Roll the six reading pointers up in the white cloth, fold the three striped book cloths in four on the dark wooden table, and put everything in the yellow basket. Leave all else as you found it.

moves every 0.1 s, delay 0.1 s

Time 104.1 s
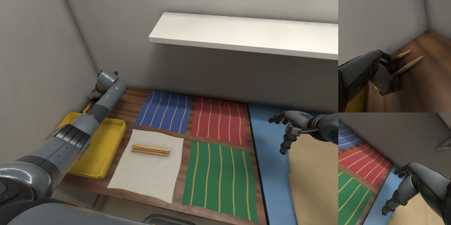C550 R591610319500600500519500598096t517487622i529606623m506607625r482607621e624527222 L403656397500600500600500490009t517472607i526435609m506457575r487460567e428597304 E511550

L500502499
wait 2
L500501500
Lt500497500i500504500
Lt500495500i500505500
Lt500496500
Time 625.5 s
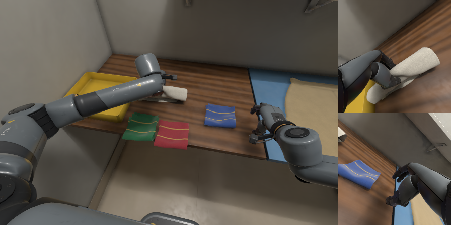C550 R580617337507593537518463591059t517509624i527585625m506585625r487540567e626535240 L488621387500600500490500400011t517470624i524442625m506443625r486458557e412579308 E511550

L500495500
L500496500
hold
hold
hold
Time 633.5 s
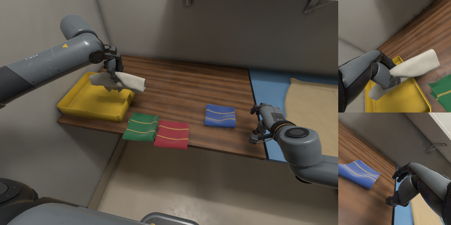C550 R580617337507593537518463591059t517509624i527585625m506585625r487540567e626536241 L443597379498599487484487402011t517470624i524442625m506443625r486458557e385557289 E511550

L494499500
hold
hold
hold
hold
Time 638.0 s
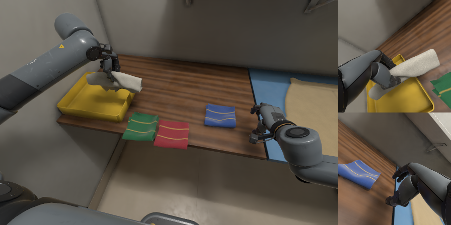C550 R580617337507593537518463591059t517509624i527585625m506585625r487540567e626535240 L441596379498599486483486402011t517470624i524442625m506442625r486458557e388570289 E511550

L499500500e523537505
L499500500e526535505
L499500500e528532506
L499500500500499501500e531529506
Le527522505
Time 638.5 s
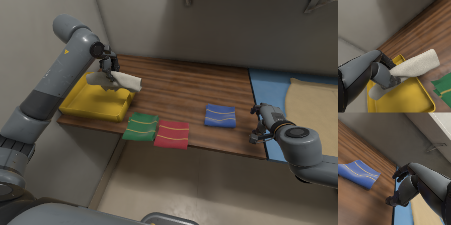C550 R580617337507593537518463591059t517509624i527585625m506585625r487540567e626535240 L441597379498599487483487402011t517470624i524442625m506442625r486458557e401589292 E511550

hold
hold
hold
hold
hold
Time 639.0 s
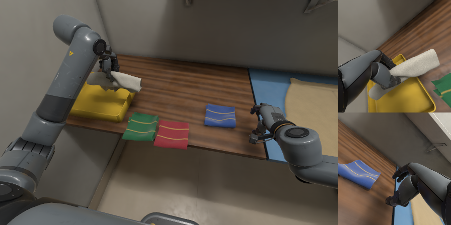C550 R580617337507593537518463591059t517509624i527585625m506585625r487540567e626535240 L441597379497599487483486402011t517470624i524442625m506442625r486458557e407595293 E511550

hold
hold
hold
hold
hold
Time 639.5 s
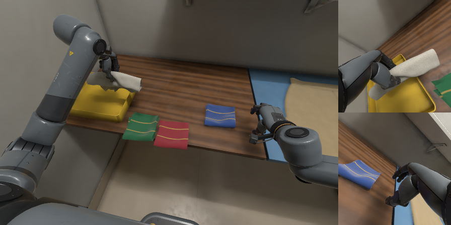C550 R580617337507593537518463591059t517509624i527585625m506585625r487540567e626535240 L441597379497599487483486402011t517470624i524442625m506442625r486458557e407595293 E511550

hold
hold
hold
hold
hold
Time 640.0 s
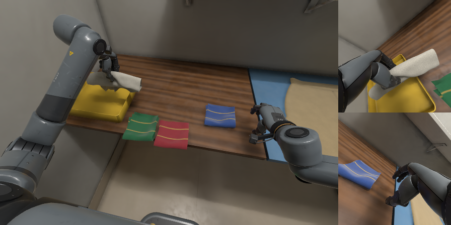C550 R580617337507593537518463591059t517509624i527585625m506585625r487540567e626535240 L441597379497599487483486402011t517470624i524442625m506442625r486458557e407595293 E511550

hold
hold
hold
hold
hold
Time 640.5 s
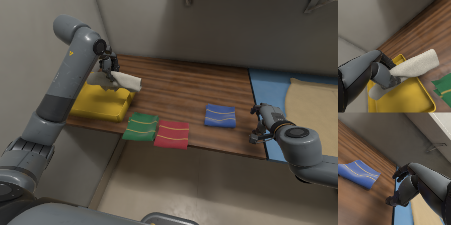C550 R580617337507593537518463591059t517509624i527585625m506585625r487540567e626535240 L441597379497599487483486402011t517470624i524442625m506442625r486458557e407595293 E511550

hold
hold
hold
hold
hold
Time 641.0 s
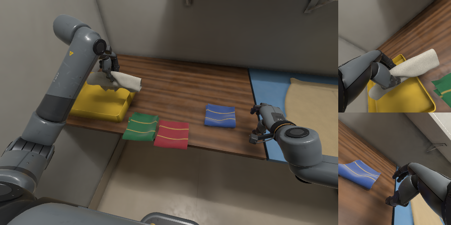C550 R580617337507593537518463591059t517509624i527585625m506585625r487540567e626535240 L441597379497599487483486402011t517470624i524442625m506442625r486458557e407595293 E511550

hold
hold
hold
hold
hold
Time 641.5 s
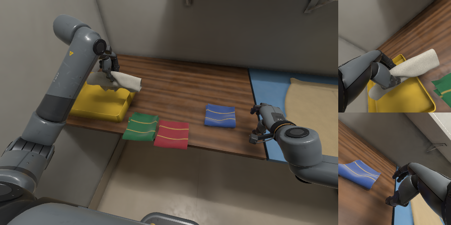C550 R580617337507593537518463591059t517509624i527585625m506585625r487540567e626535240 L441597379497599487483486402011t517470624i524442625m506442625r486458557e407595293 E511550

hold
hold
hold
hold
hold
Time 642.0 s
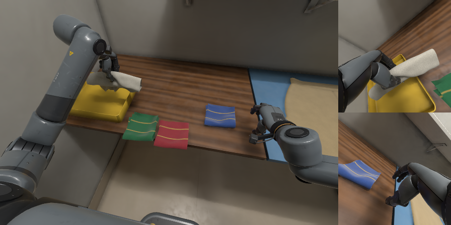C550 R580617337507593537518463591059t517509624i527585625m506585625r487540567e626535240 L441597379497599487483486402011t517469624i524442625m506442625r486458557e407595293 E511550

hold
L498499500
L495500500
L492500500
L490500500
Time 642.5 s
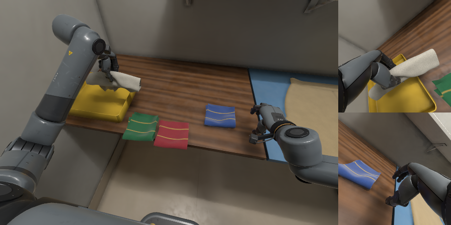C550 R580617337507593537518463591059t517509624i527585625m506585625r487540567e626535240 L440597379497599487483486402011t517470624i524442625m506442625r486458557e407595293 E511550

L487500499499501500500
L485500499
L483500499
L483500499
L483500498
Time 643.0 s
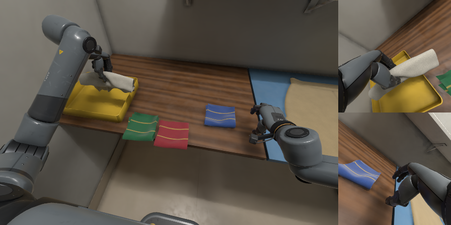C550 R580617337507593537518463591059t517509624i527585625m506585625r487540567e626535240 L433597379497599486482486403011t517469624i524442625m506442625r486458557e404594291 E511550

L483501498499500500500
L483501498
L484501497
L484501497
L484502496499501501500
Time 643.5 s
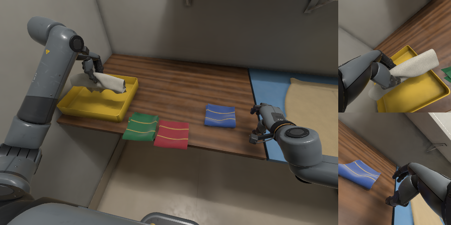C550 R580617337507593537518463591059t517509624i527585625m506585625r487540567e626535240 L424598378498599485482485403011t517469624i524442625m506442625r486458557e402594288 E511550

L483504495
L483506495499500500500
L485508496499500500500
L489510497
L493512498
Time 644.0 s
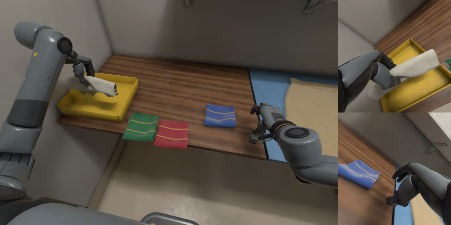C550 R580617337507593537518463591059t517509624i527585625m506585625r487540567e626535240 L415600375497599483482483403011t517469624i524442625m506442625r486458557e399594284 E511550

L497512499
L499511500
L500510500
L500508500
L500506500
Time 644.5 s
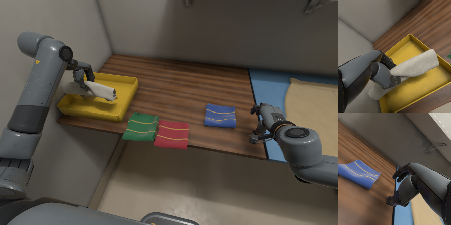C550 R580617337507593537518463591059t517509624i527585625m506585625r487540567e626535240 L413607375497599483481483403011t517469624i524442625m506442625r486458557e399596281 E511550

hold
hold
hold
hold
hold
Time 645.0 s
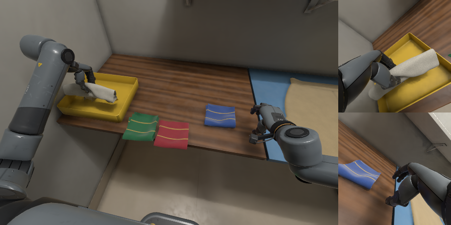C550 R580617337507593537518463591059t517509624i527585625m506585625r487540567e626535240 L413608375497599483481483403011t517469624i524442625m506442625r486458557e399597280 E511550

hold
hold
hold
hold
L500500500
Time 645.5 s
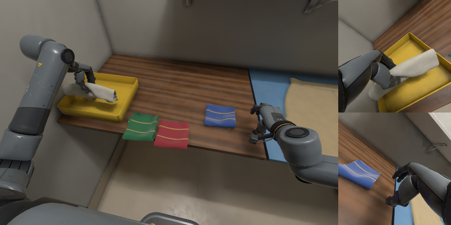C550 R580617337507593537518463591059t517509624i527585625m506585625r487540567e626535240 L413608375497599483481483403011t517469624i524442625m506442625r486458557e399597280 E511550

hold
hold
hold
hold
hold
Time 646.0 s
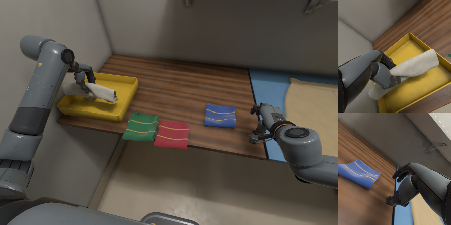C550 R580617337507593537518463591059t517509624i527585625m506585625r487540567e626535240 L413609375497599483481483403011t517469624i524442625m506442625r486458557e399597280 E511550

hold
hold
hold
hold
hold
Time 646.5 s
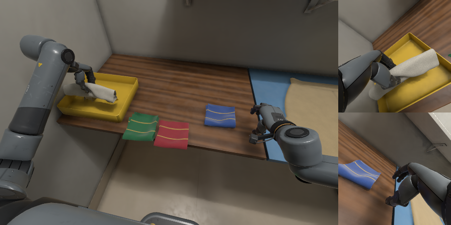C550 R580617337507593537518463591059t517509624i527585625m506585625r487540567e626535240 L413609375497599483481483403011t517469624i524442625m506442625r486458557e399597280 E511550

hold
hold
hold
hold
hold
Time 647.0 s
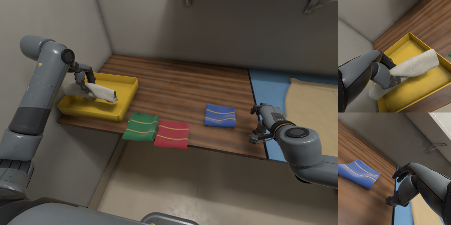C550 R580617337507593537518463591059t517509624i527585625m506585625r487540567e626535240 L413609375497599483481483403011t517469624i524442625m506442625r486458557e399597280 E511550

hold
hold
hold
hold
hold
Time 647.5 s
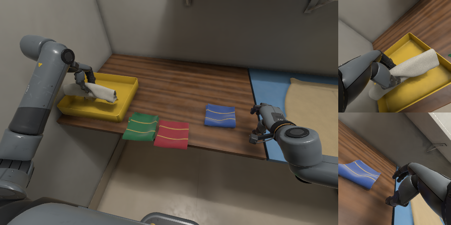C550 R580617337507593537518463591059t517509624i527585625m506585625r487540567e626535240 L413609375497599483481483403011t517469624i524442625m506442625r486458557e399597280 E511550

hold
hold
hold
hold
hold
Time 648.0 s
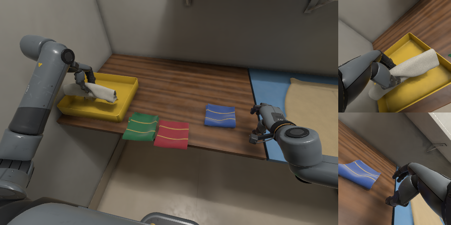C550 R580617337507593537518463591059t517509624i527585625m506585625r487540567e626535240 L413609375497599483481483403011t517469624i524442625m506442625r486458557e399597280 E511550

hold
hold
hold
hold
hold
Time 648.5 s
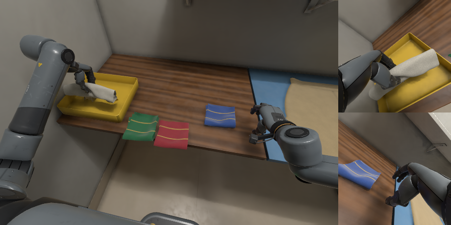C550 R580617337507593537518463591059t517509624i527585625m506585625r487540567e626535240 L413609375497599483481483403011t517469624i524442625m506442625r486458557e399597280 E511550

hold
hold
hold
hold
hold
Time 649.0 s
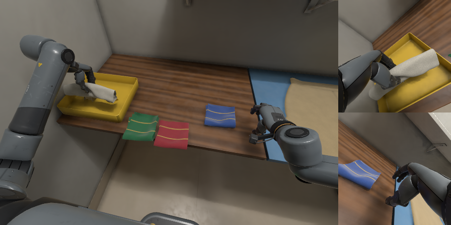C550 R580617337507593537518463591059t517509624i527585625m506585625r487540567e626535240 L413609375497599483481483403011t517469624i524442625m506442625r486458557e399597280 E511550

hold
hold
hold
hold
hold
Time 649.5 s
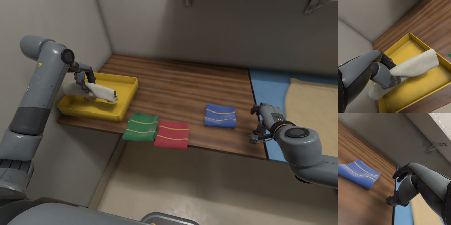C550 R580617337507593537518463591059t517509624i527585625m506585625r487540567e626535240 L413609375497599483481483403011t517469624i524442625m506442625r486458557e399597280 E511550

hold
hold
hold
hold
hold
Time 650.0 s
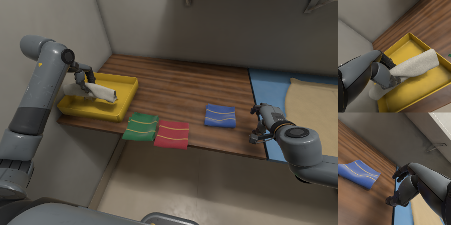C550 R580617337507593537518463591059t517509624i527585625m506585625r487540567e626535240 L413609375497599483481483403011t517469624i524442625m506442625r486458557e399597280 E511550

hold
hold
hold
hold
hold
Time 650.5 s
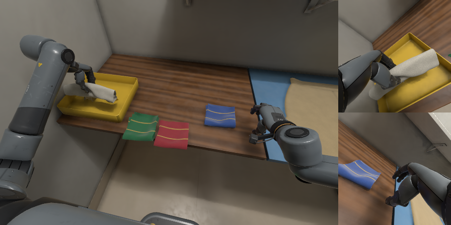C550 R580617337507593537518463591059t517509624i527585625m506585625r487540567e626535240 L413609375497599483481483403011t517469624i524442625m506442625r486458557e399597280 E511550

hold
hold
hold
hold
hold
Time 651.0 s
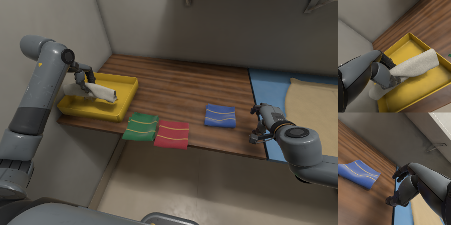C550 R580617337507593537518463591059t517509624i527585625m506585625r487540567e626535240 L413609375497599483481483403011t517469624i524442625m506442625r486458557e399597280 E511550

hold
hold
hold
hold
hold
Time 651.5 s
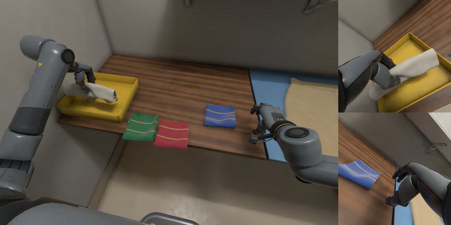C550 R580617337507593537518463591059t517509624i527585625m506585625r487540567e626535240 L413609375497599483481483403011t517469624i524442625m506443625r486458557e399597280 E511550

hold
L500500500
L500501500499500500500
L500502500
L501502500499500500500
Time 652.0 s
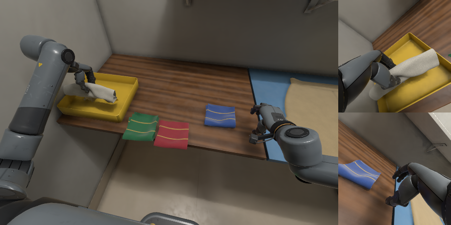C550 R580617337507593537518463591059t517509624i527585625m506585625r487540567e626535240 L413609375497598483481482403011t517469624i524442625m506443625r486458557e399597281 E511550

L501504500
L500504500498500501500
L500505500
L500505500498500500500
L501506500498500500500
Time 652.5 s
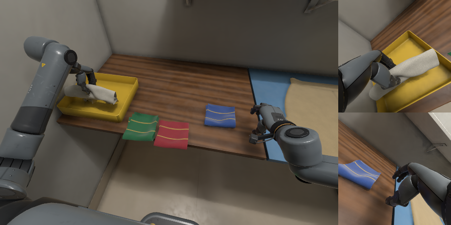C550 R580617337507593537518463591059t517509624i527585625m506585625r487540567e626535240 L413611375496598480482480404011t517469624i524442625m506443625r486458557e399597281 E511550

L501506500498500501500
L501507500497500501500
L501507501
L501506504498500500500
L502507507498500501500
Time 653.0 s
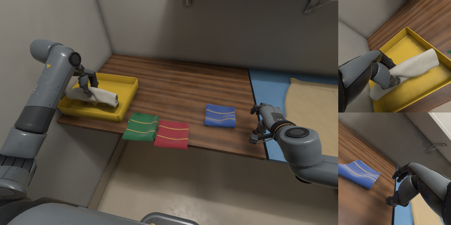C550 R580617337507593537518463591059t517509624i527585625m506585625r487540567e626535240 L413615375495597476482475405011t516469624i524442625m506443625r486458557e400597282 E511550

L502506508498500501500
L502505509
L503504509
L503504509
L502503510
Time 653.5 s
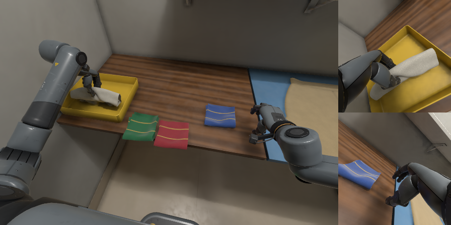C550 R580617337507593537518463591059t517509624i527585625m506585625r487540567e626535240 L414618379495596473482472406011t516469624i524442625m506443625r486458557e402596286 E511550

L502503510501500500500
L502503510
L502503510
L502502510501500499500
L502503509502500499500
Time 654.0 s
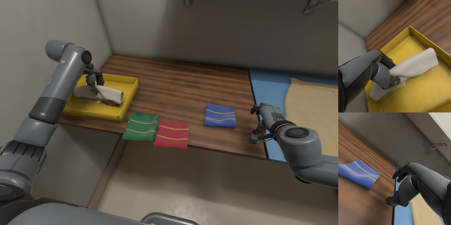C550 R580617337507593537518463591059t517509624i527585625m506585625r487540567e626535240 L415620385495596474482473405011t516469624i524442625m506443625r486458557e404594290 E511550

L502503508503500500500
L502502508503500500500
L502502508503500499500
L502503508503500499500
L501503508503500500500
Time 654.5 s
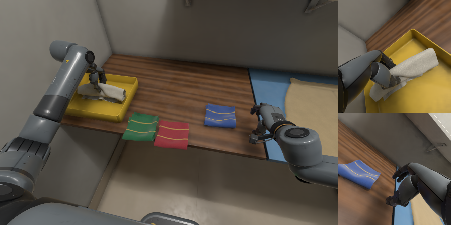C550 R580617337507593537518463591059t517509624i527585625m506585625r487540567e626535240 L416622390496597478482477404011t516469624i524442625m506443625r486458557e406594292 E511550

L501502507503500500500
L502502507503499499500
L502503507503499499500
L501503507503500500500
L501503507503500500500
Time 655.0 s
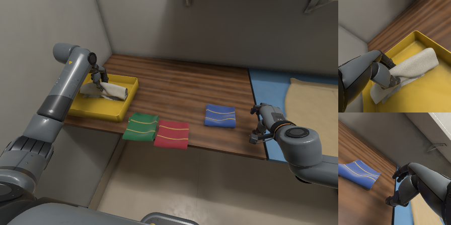C550 R580617337507593537518463591059t517509624i527585625m506585625r487540567e626535240 L417624394497599483482483403011t516469624i524442625m506443625r486458557e407595293 E511550

L502502507504500499500
L501502506504500499500
L500503505503500499500
L501503505503500499500
L501502505
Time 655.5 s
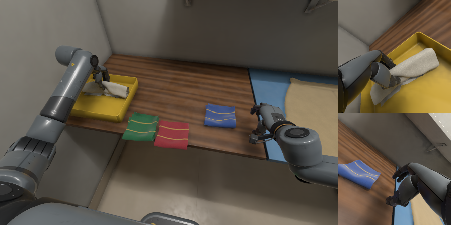C550 R580617337507593537518463591059t517509624i527585625m506585625r487540567e626535241 L417625398498599489482489402010t516469624i524442625m506443625r486458557e408596293 E511550

L501502505502500500500
L501502504503500500500
L501503503
L500502502501500500500
L500503502501500499500
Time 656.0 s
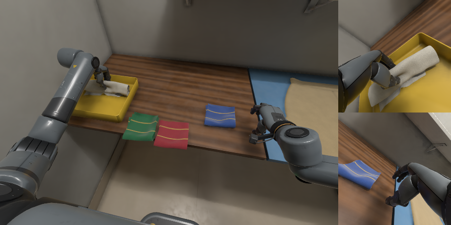C550 R580617337507593537518463591059t517509624i527585625m506585625r487540567e626535241 L418626400498600493482493402008t517468623i524443624m506444625r486458557e409596293 E511550

Lt501490498m500504498
L500501501501500500500t501493498i500504499m500503498
Lt501493499m500503499r500500501
Li500503499r500501502
Lr500501503
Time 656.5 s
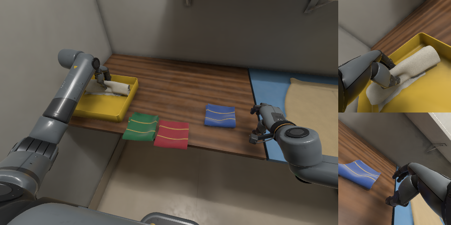C550 R580617337507593537518463591059t517509624i527585625m506585625r487540567e626535241 L418627401499600495482495402008t517468623i524443624m506444624r486458557e409597293 E511550

Lt501492498i500504499
hold
hold
Lt501491498m500504498
hold
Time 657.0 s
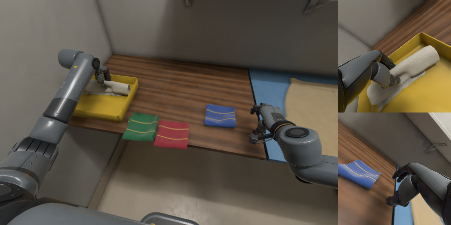C550 R580617337507593537518463591059t517509624i527585625m506585625r487540567e626535241 L418627401499600495481495402008t517468624i524443625m506444625r487459560e409597293 E511550

hold
hold
hold
hold
hold
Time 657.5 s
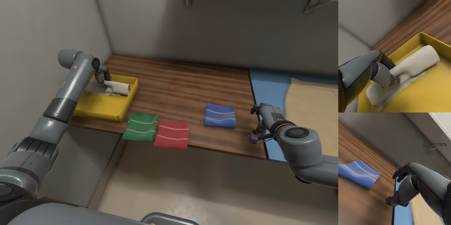C550 R580617337507593537518463591059t517509624i527585625m506585625r487540567e626535241 L418627401499600495482495402008t517468624i524443625m506444625r487459560e409597293 E511550

hold
hold
hold
hold
hold
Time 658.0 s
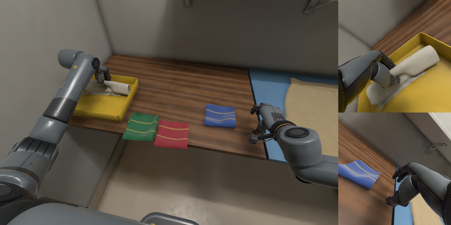C550 R580617337507593537518463591059t517509624i527585625m506585625r487540567e626535241 L418627401499600495481495402008t517468624i524443625m506444624r487459560e409597293 E511550

hold
hold
hold
hold
hold
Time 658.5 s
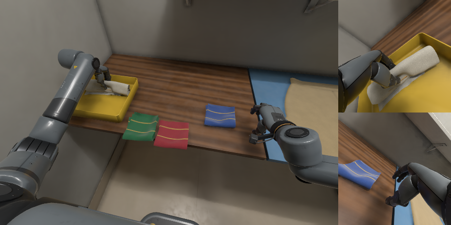C550 R580617337507593537518463591059t517509624i527585625m506585625r487540567e626535241 L418627401499600495482495402008t517468624i524443625m506444624r487459560e409597293 E511550

hold
Lt501489497i499506498m500505498
Lt501490497r500500499
Lt501491498i500505499
Lm500505498
